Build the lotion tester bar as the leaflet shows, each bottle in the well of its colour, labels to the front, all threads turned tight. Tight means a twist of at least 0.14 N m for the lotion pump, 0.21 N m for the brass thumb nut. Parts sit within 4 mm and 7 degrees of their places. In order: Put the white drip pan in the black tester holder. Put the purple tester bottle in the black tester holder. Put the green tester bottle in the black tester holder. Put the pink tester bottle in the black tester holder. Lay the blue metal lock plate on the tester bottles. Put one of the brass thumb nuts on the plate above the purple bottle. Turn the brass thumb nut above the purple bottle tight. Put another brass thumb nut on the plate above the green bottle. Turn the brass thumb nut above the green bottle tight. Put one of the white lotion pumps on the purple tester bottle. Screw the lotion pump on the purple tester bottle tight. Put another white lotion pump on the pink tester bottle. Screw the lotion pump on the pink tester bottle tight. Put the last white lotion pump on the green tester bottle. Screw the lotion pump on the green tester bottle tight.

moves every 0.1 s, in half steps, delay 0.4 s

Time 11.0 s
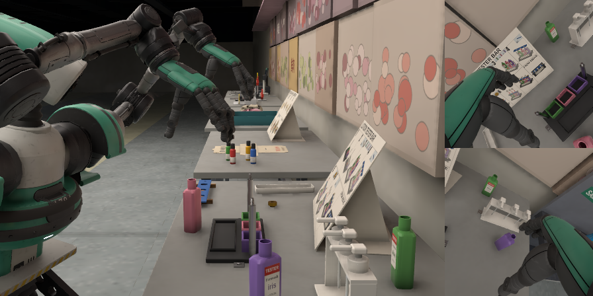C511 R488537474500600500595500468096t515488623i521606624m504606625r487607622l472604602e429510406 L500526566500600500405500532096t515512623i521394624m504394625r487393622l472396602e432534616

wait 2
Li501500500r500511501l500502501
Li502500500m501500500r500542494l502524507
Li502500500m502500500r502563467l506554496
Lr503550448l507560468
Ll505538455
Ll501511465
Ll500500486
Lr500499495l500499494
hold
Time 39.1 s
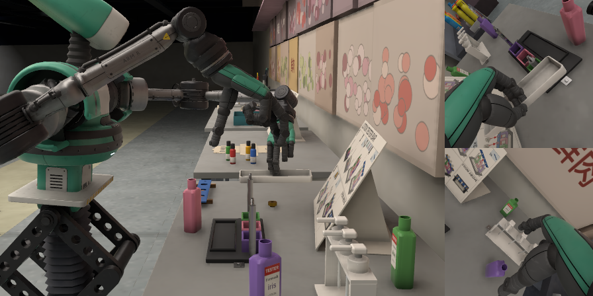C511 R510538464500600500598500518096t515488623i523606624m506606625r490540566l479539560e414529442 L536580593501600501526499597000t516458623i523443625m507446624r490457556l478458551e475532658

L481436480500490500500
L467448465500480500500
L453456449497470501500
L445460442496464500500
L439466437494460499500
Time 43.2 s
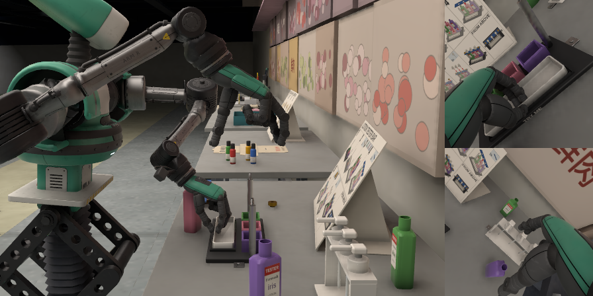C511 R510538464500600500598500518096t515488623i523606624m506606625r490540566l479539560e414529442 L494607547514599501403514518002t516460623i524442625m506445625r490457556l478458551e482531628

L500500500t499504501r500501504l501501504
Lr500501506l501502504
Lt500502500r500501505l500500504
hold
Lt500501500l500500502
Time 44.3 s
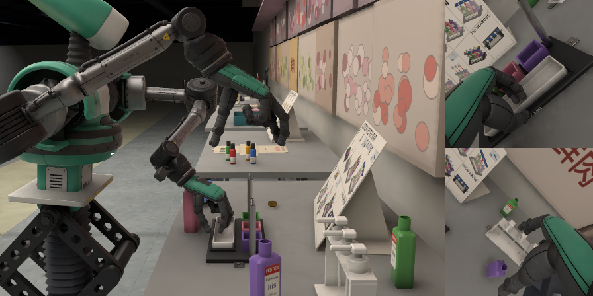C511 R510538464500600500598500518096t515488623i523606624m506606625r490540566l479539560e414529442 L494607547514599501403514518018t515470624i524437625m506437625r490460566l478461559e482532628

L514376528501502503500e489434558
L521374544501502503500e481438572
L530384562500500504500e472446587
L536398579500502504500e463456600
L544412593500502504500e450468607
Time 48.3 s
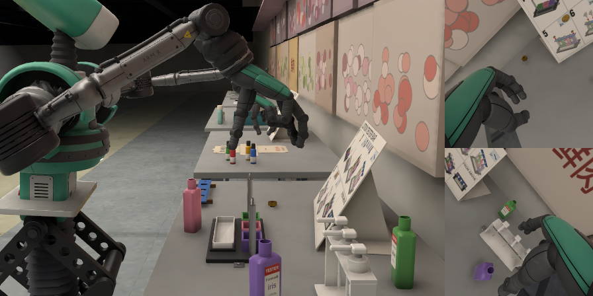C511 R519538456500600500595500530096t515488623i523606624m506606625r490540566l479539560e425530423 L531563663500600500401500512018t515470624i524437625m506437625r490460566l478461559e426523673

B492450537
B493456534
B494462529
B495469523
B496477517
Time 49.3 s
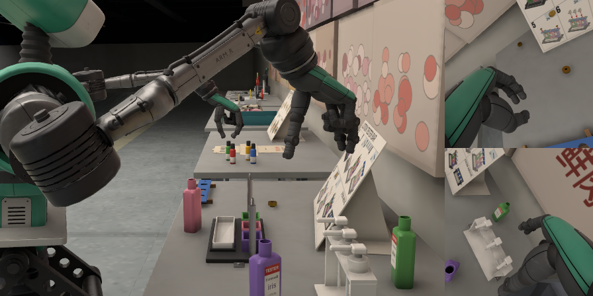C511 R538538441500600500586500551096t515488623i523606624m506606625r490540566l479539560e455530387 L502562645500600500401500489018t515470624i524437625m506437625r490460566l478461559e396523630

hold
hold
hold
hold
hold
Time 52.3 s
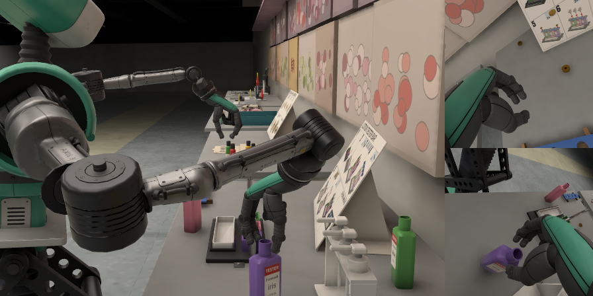C511 R517581451500600500441500581036t515521624i524572625m506572625r490540566l479539560e464546394 L501562646500600500401500488018t515470624i524437625m506437625r490460566l478461559e395523629

Rt501514495i498494497m500491496r500500497l500500498
R500500500t503525490i498490496m500488494
Rr500500497l501500497
R499494502t502524491i499489496m499487494r500500497
R500472504500508500500t501522492m499486494r500500497l501501498
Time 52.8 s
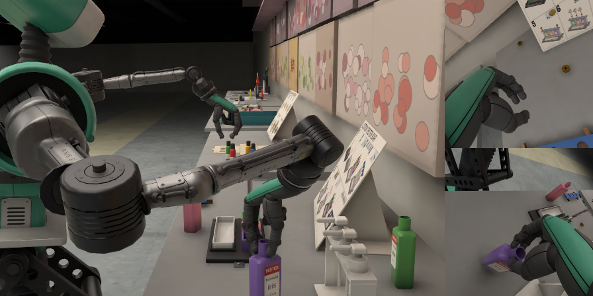C511 R517583451501600500441500581017t515530624i523561625m506562626r490540566l479539560e463547394 L501562646500600500401500488018t515470624i524437625m506437625r490460566l478461559e395523629

R500442512500520500500r500500497l501500498
R500416537500548500500t501521492i498491497m499487494r500500497l500500498
R497402567500574500500t500520493i498492498m499488495l500500498
R497398588500594500500t500519494i498493498m499489495r500501497l500500498
R496402598502602501500t500518494l500501498
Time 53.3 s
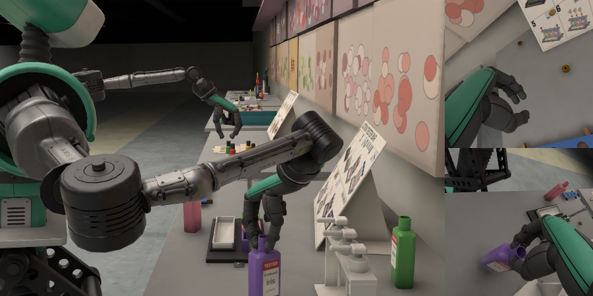C511 R517581451501600500442500582013t516532624i524559624m506562625r490540562l479540556e463546394 L501563646500600500401500488018t515470624i524437625m506437625r490460566l478461559e395523629

R496412603503606499500t500517494i499493497l500501498
R496420605503606499500t500515495i499494498m500490496r499501499
R497428608503606499500l500501499
R498434611504606497500r499501499
R498440620502606497500r500502499
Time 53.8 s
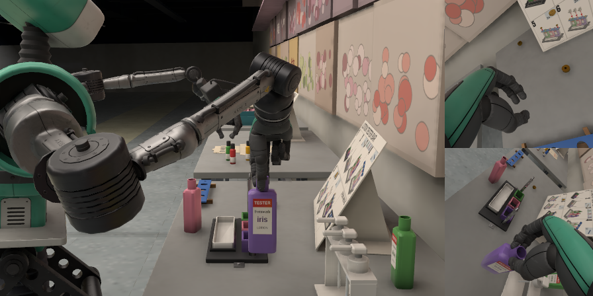C511 R516556470500600499511501599013t516532624i524559625m506562625r491541557l479540552e462540391 L501562646500600500401500488018t515470624i524437625m506437625r490460566l478461559e395523629

R496448628500606496500e609454663
R494468634500600496500e585416664
R493496633498590495500e555398649
R494538611497564496500e528418611
R496578582499534497500e508442564
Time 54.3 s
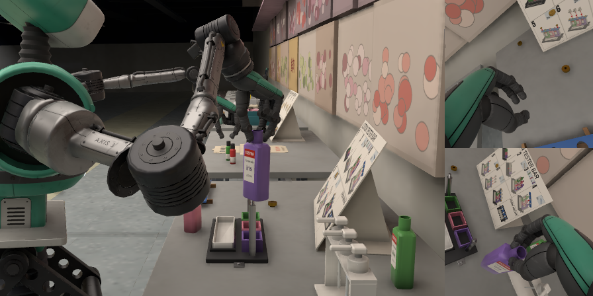C511 R516540497500600501586499551014t516532624i524559625m506562625r490543556l478542551e482541411 L501562645500600500401500488018t515470624i524437625m506437625r490460566l478461559e395523629

R499612547e500470521
R500624521e500504496
R500614504e502532492
R498588499e501534494
R498550499
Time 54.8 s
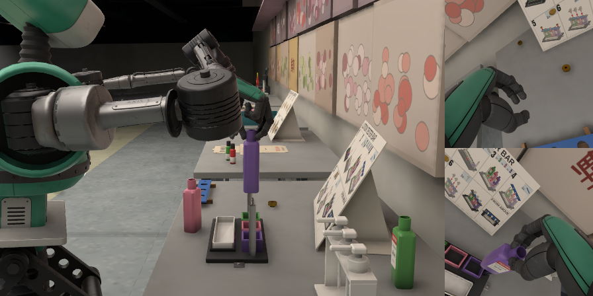C511 R515547525503600499600497498014t516532624i524559625m506562625r490543556l478542551e495521442 L501563646500600500401500488018t515470624i524437625m506437625r490460566l478461559e395523629

hold
hold
R500498500
Rt499515495i499495498
R500504500
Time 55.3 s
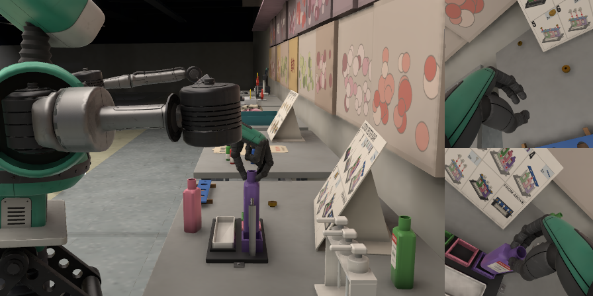C511 R515569527503600500600497498014t516532624i524559625m506562625r490543556l478542551e495525442 L501562646500600500401500488018t515470624i524437625m506437625r490460566l478461559e395522629

R500512500501496498500
R502524501
R500536500t500516495i499494498m500489495
R500542500498498499500t500510497i499497499m500493497
R500538500t500502500i500499500m500499500
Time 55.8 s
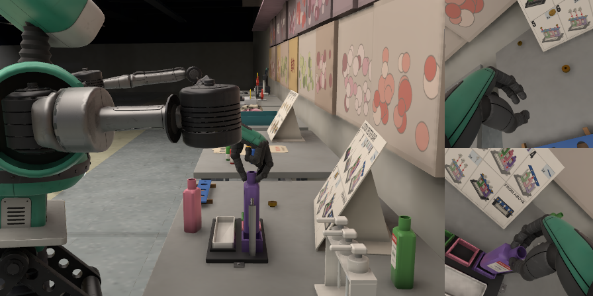C511 R515570527503600500600497498014t515532624i524559625m506562625r490543556l478542551e495526442 L501563646500600500401500488018t515470624i524437625m506437625r490460566l478461559e395522629

R500528500500500500500t500499500i500501500m500501500
R498516499t500499500i500502500m500501500
Rt500499500i500502500m500502500
Rt500498500i500503500m500503500
Rt500493500i500508500m500507500r500498502l500499501
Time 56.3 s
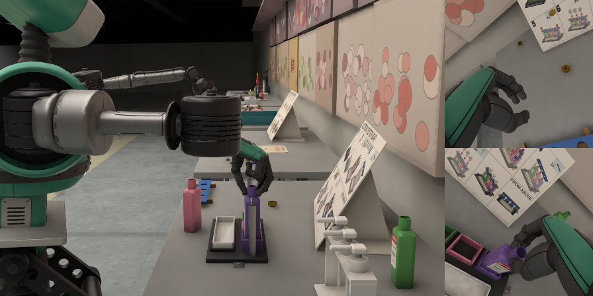C511 R516579527504600500600496500016t515531624i524560625m506563626r490543556l478542551e495529441 L501563646500600500401500488018t515470624i524437625m506437625r490460566l478461559e395522629

Rt500493500r500499504l501497503
Rt500496500i500506500r500497505l501498505
R500498500i500502500m500500499r500499506l500499503
R500476500t500495500i500506500m500505499r500500504l500500502
R503450499r500501503l500500502
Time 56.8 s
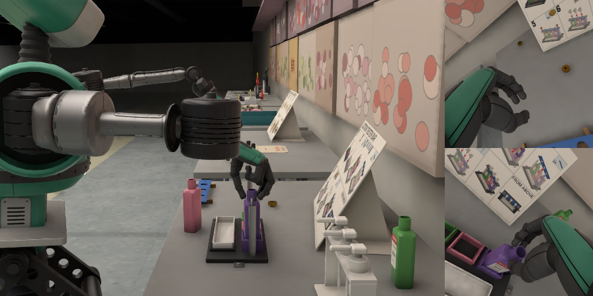C511 R515580527503600500600497500027t515526624i524566625m506569626r490542557l478541552e495531441 L501563646500600500401500488018t515470624i524437625m506437625r490460566l478461559e395522629

R524436486500498500500m500504500r500500502e497468480
R551442469500496500500r500500502l500500502
R584456448499494502500
R607472436499492502500r500500501l501500502
R618482428501492503500
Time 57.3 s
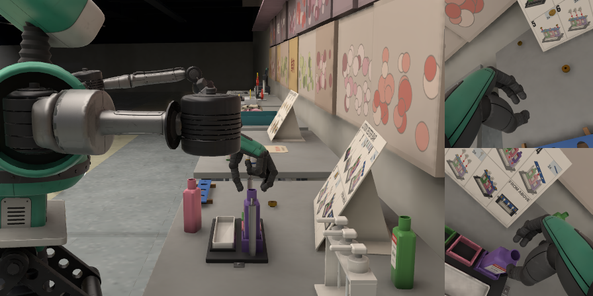C511 R516574527503600500600497500041t515519624i524575625m506575625r490541564l478539557e495529441 L501563646500600500401500488018t515470624i524437625m506437625r490460566l478461559e395522629

R620490427502492501500e484498450
R620496427500492500500
R620500427500492500500
R620506427500490500500
R620510427500490500500
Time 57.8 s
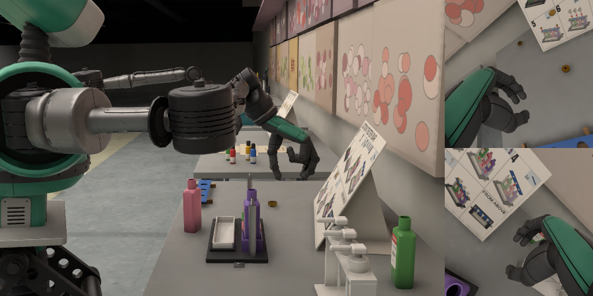C511 R540565512502600500600498506042t515518624i524575625m506575625r490541566l479539559e492525429 L501563646500600500401500488018t515470624i524437625m506437625r490460566l478461559e395522629

R619514429500492500500
R616520431500492500500e511504529
R596524441500494500500
R572526457
R539520478501498498500
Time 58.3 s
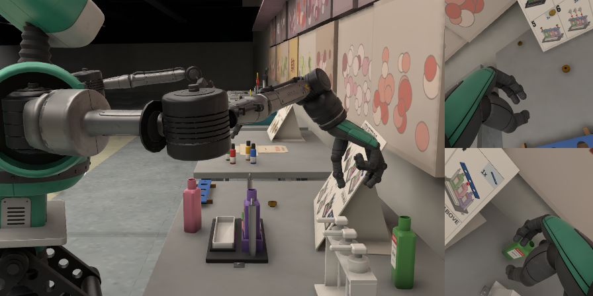C511 R570566493500600500599500514042t515518624i524575625m506575625r490541566l479539559e490527424 L501562646500600500401500488018t515470624i524437625m506437625r490460566l478461559e395523629

hold
R500502500
hold
hold
R499518502
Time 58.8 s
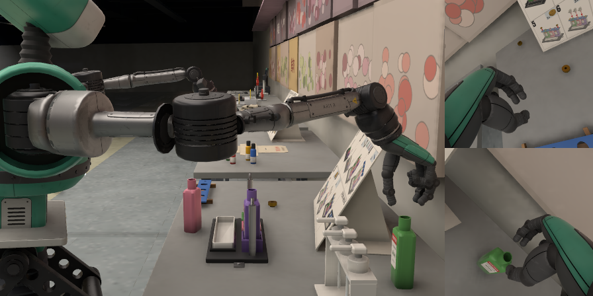C511 R589571482500600501598500518042t515518624i524575625m506575625r490541566l479539559e493528432 L501563646500600500401500488018t515470624i524437625m506437625r490460566l478461559e395523629

R497536501497500501500
R497546498
R498544499t500503500i500498500m500498500
R500536500t500508500i500493500m500492500
R500526500t500512500i500489500m500488500
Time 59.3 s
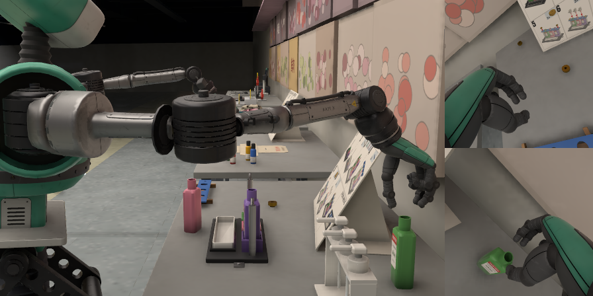C511 R588574482500600500598500518042t515518624i524575625m506575625r490541566l479539559e493529431 L501562646500600500401500488018t515470624i524437625m506437625r490460566l478461559e395523629

Rt500511500i500489500m500488500
R498504499t500502500i500497500m500499500
Rt501508498i499497499m500496498r500500499l500500499
Rt502519494i498492498m499491496r500500497l500500498
Rt503526490i498487496m499486495l500500497
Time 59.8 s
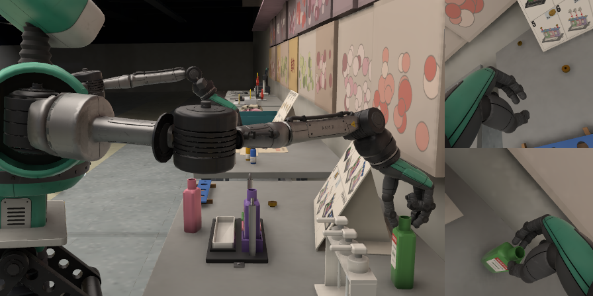C511 R588583482500600499598500518024t515528624i524567625m506566625r490541566l479539559e493533432 L501563646500600500401500488018t515470624i524437625m506437625r490460566l478461559e395523629

Rr500500497
Rt502524490i499487496m500487495r500500497l501501497
R499482502
R498454503t502522491i498488496r500500497l501501498
R487420516t501521492m500488495l500500498
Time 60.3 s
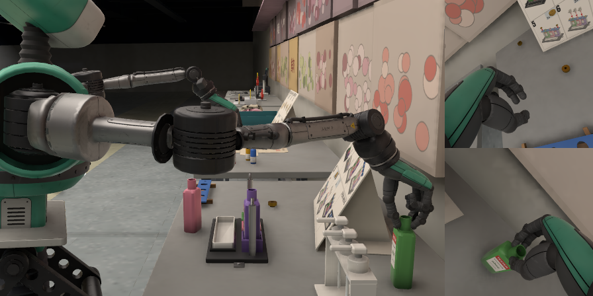C511 R588583482500600499598500518014t516534623i523562625m506562625r490541563l479539557e493533431 L501563646500600500401500488018t515470624i524437625m506437625r490460566l478461559e395523629

R466400536t501519493i498490496m499489495r500500497l500500498e498456495
R445398563l500500498e496454495
R427414583500498500500r499501498l500501498e500462504
R415436595500498500500i498490497e500474509
R412452602500498500500e503478520
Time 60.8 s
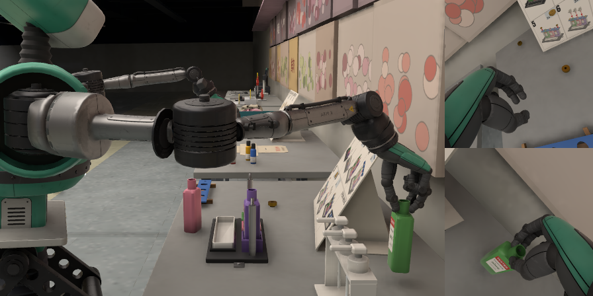C511 R587572484500600500598500518014t516534623i524562625m507562625r491541559l479540553e493531431 L501563646500600500401500488018t515470624i524437625m506437625r490460566l478461559e395523629

R411466604500498500500r500501499l500501499e506480531
R407476606500498500500e506482538
R405484605500498500500
R404492607500498500500
R406498608
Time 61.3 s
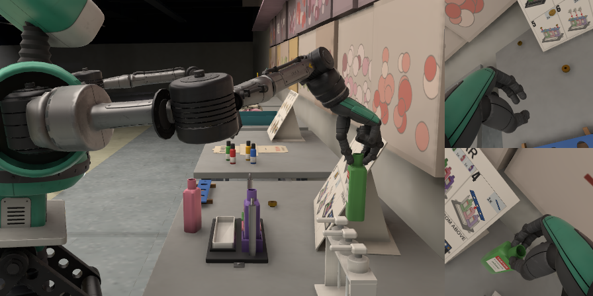C511 R567554506501600500598499519014t515534623i524562625m505562625r490541557l479541551e493522432 L501563646500600500401500488018t515470624i524437625m506437625r490460566l478461559e395522629

R406506608500498500500e503488573
R405514605500496500500
R406522603
R410536601502498501500t500518493r500501499
R413550598e488512587
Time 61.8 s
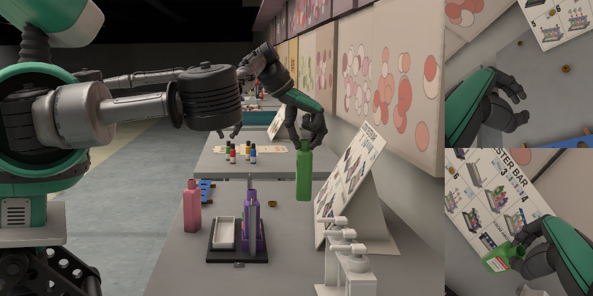C511 R544552533502600500598498520014t515534623i524562625m505562625r490542556l478542551e495519445 L501562646500600500401500488018t515470624i524437625m506437625r490460566l478461559e395523629

R429560579501498498500
R453564552
R478550522
R494524506
hold
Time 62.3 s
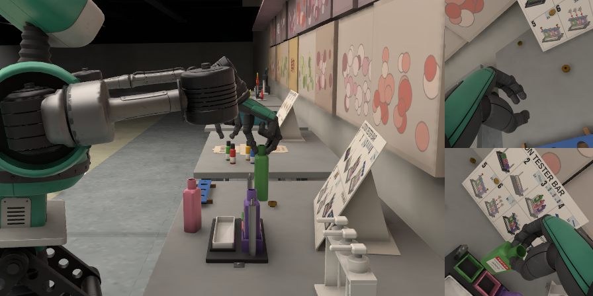C511 R521561559502600500597498522014t515533623i523562625m505562625r490543556l478542550e494519466 L501563646500600500401500488018t515470624i524437625m506437625r490460566l478461559e395522629

R500498500
hold
hold
hold
R497510496500496500500
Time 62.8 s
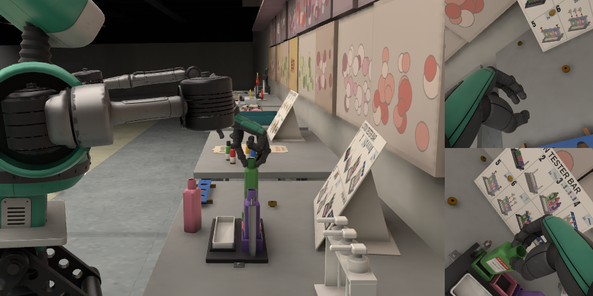C511 R517569564503600500597497523014t514533623i523562625m505562625r490543556l478542550e492523472 L501562646500600500401500488018t515470624i524437625m506437625r490460566l478461559e395523629

R495522497501494498500
R495538497
R498544499t501515495i499492497m500492496
R500542500t500505499i500497499m500497499
R500530500t500499500i500501500m500501500
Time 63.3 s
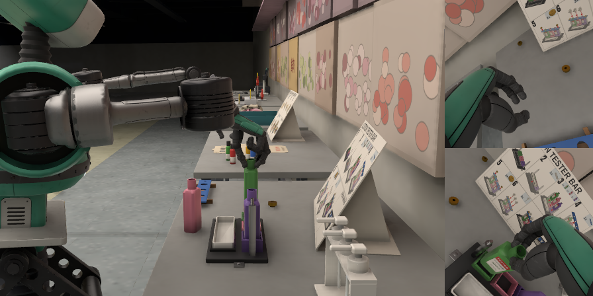C511 R517570564503600500597497524014t514533623i523562625m505562625r490543556l478542550e492524472 L501563646500600500401500488018t515470624i524437625m506437625r490460566l478461559e395523629

R498516499t500499500i500502500m500501500
R498504499t500499500i500502500m500502500
Rt500498500i500502500m500502500
Rt500494500i500505500m500506500r500499502l500499501
Rt501493500i500506500l501497503
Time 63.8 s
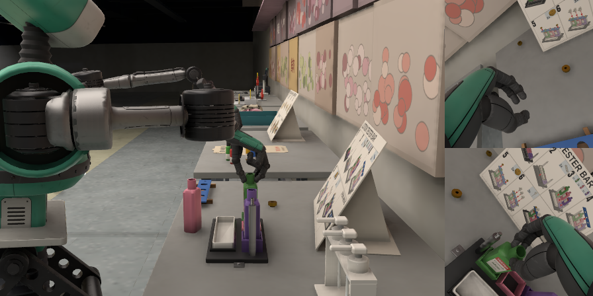C511 R516580564503600501597497525017t514531624i524563625m505563625r490543556l478542550e493528471 L501563646500600500401500488018t515470624i524437625m506437625r490460566l478461559e395523629

Rm501504500r500499505l500499504
Rm501502500l500499503
R500486500t500495500i500505500m501505500r500499507l500499506
R500462500t500494500m500505500r500499505e500476500
R486446501500498500500r500499503
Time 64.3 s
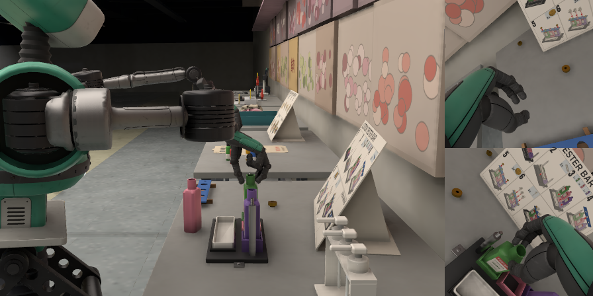C511 R516580564503600501597497525029t515525624i524569625m505569625r490542558l479540552e493529471 L501563646500600500401500488018t515470624i524437625m506437625r490460566l478461559e395523629

R458448502499494502500i500502500r500500502
R425462504499488502500
R394474505498484503500e497484505
R378486506498482503500l501500501e495488513
R371494506498482503500e492492523
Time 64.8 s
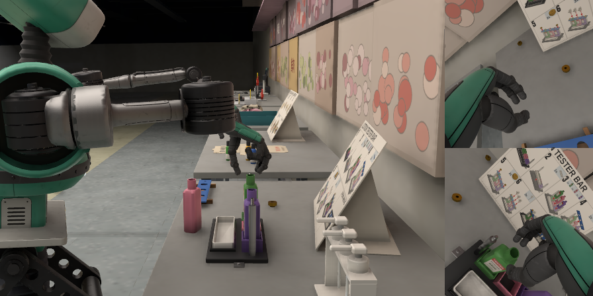C511 R515573564503600501596497526041t515519624i524574625m506575625r490540565l478539559e493525471 L501563646500600500401500488018t515470624i524437625m506437625r490460566l478461559e395523629

R388508504498486503500
R417520505498490503500
R453522502499494502500
R479512500
hold
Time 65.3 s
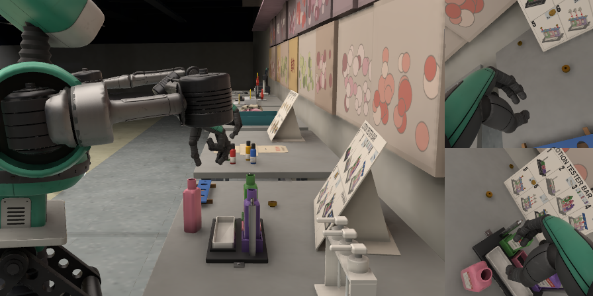C511 R487568566501600500592499540042t515518624i524575625m506575625r490540566l479539560e492522474 L501562646500600500401500488018t515470624i524437625m506437625r490460566l478461559e395522629

R500500500
hold
R500502500
R500516500501500503500
R500534500
R500544500
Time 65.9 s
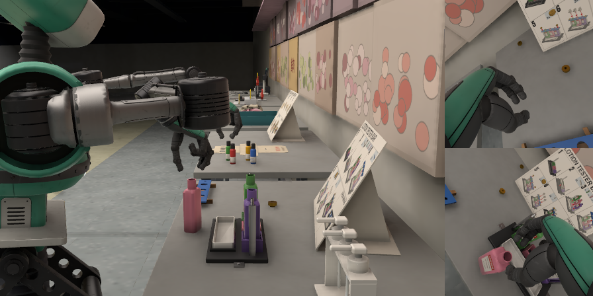C511 R478571566500600500590500543042t515518624i524575625m506575625r490540566l479539560e491524477 L501563646500600500401500488018t515470624i524437625m506437625r490460566l478461559e395522629

R500544500500498500500t500502500i500498500m500498500
R500534500t500508500i500493500m500492500
R501526498t500511500i500489500m500489500e500506500
R500512500t500510500i500489500m500488500
Rt500509500i500490500m500495500
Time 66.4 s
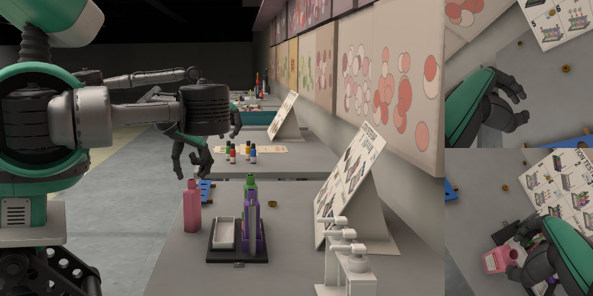C511 R478577566499600500590501543042t515518624i524575625m506575625r490540566l479539560e491527477 L501563646500600500401500488018t515470624i524437625m506437625r490460566l478461559e395522629

Rt500502500i500496500m500495500
Rt500498500i500501500m500499500
Rt501509497i499497498m500493497r500500498l500501498
Rt502521493i498491497m500490495r500500497l500500497
Rt501516495i499493498m500493497l501500497
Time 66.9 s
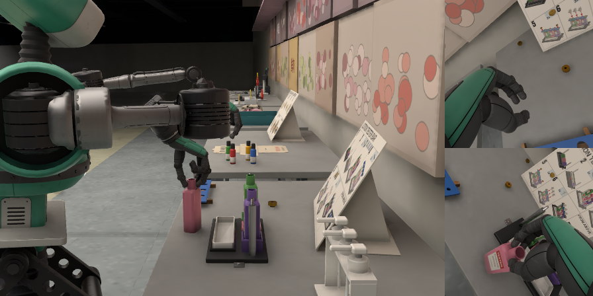C511 R478583566499600500590501544017t515530624i524561625m506563625r490540566l479539560e491529477 L501563646500600500401500488018t515470624i524437625m506437625r490460566l478461559e395523629

R501486498t502518494i499492498m499491496r500500497l501500497
R505462496r500500497
R520434488500496500500t501519494i498490497m500489496l500500498
R542412478500492500500r500500497l500500498
R560402467501488498500e515458440
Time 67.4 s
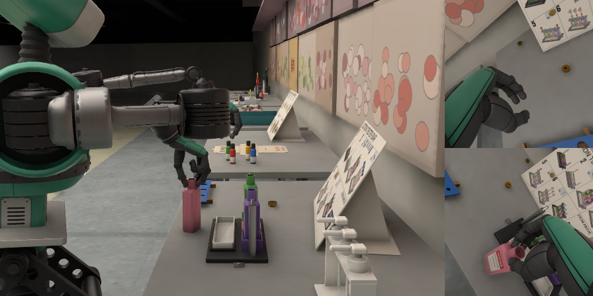C511 R478583566499600500590501544014t515532623i524561625m506561625r490540563l479539557e491529477 L501563646500600500401500488018t515470624i524437625m506437625r490460566l478461559e395522629

R571400459501486498500m499489495r500500497l500501498e513456432
R577404456501484498500t502521493l500501498e509464430
R584410455500484500500e507472426
R587424454500484500500t501519493r499501499l500501499
R589444451501486498500
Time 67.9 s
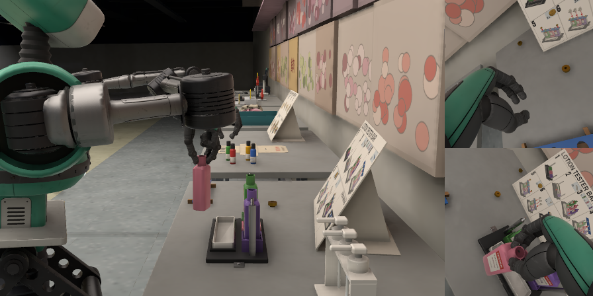C511 R487564561500600500587500549014t515532624i524560625m507561625r491540559l479539554e493522470 L501563646500600500401500488018t515470624i524437625m506437625r490460566l478461559e395523629

R580478455501488498500t501517494i498491497m500490496r499501499l500501499
R564522462500488500500r500501499l500501499
R540564477500488500500i499492497
R520598488501488498500r500502499
R506604497501490498500e501546478
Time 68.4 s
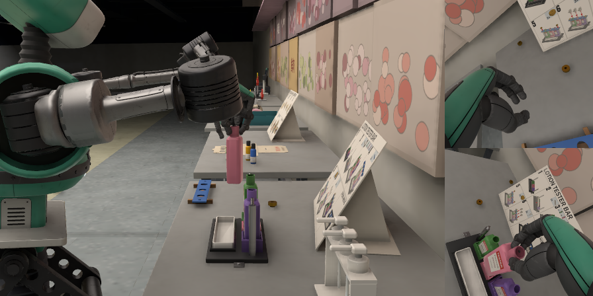C511 R508545549501600501580498560014t515532624i524560625m506561625r490541557l478541551e494516452 L501563646500600500401500488018t515470624i524437625m506437625r490460566l478461559e395523629

R501588498501492498500e499534481
R498556499t501516495
R498526499
hold
hold
